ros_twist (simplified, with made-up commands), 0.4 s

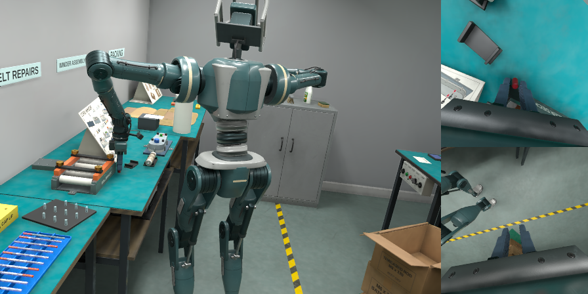R 339 -299 245, 0 0 -100, 87 -50 0, 22. L 173 422 28, 0 0 -100, -99 13 0, 21. Base. Camera -1367 730 644, 85 -43 -30, -42 -90 12

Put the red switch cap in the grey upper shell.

right_twist: {linear: {x: 0.000, y: 0.000, z: 0.000}, angular: {x: 0.00, y: 0.00, z: 0.00}}
right_gripper: {position: 0.022}
left_twist: {linear: {x: 0.001, y: 0.000, z: 0.002}, angular: {x: 0.00, y: 0.00, z: 0.00}}
left_gripper: {position: 0.008}
cmd_vel: {linear: {x: 0.000, y: 0.000}, angular: {z: 0.000}}
